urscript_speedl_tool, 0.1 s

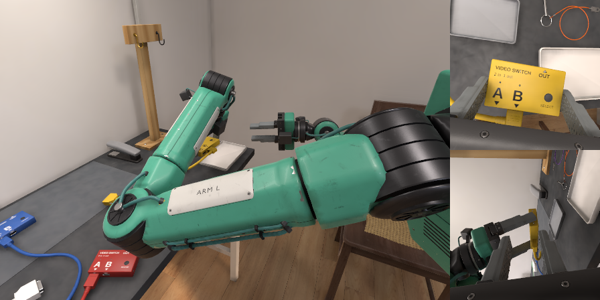R 93 326 723, -97 12 22, 16 98 15, 35. L -61 358 701, -19 94 30, 61 -12 79, 90. Camera 476, 0 47 88, 100 0 0

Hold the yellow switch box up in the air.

speedl(in_tool([-0.009, 0.009, 0.101, -0.02, 0.08, 0.25]), a=5) # right
rq_move(175) # right
speedl(in_tool([0.001, 0.168, -0.027, 0.24, 0.01, -0.63]), a=5) # left
rq_move(70) # left
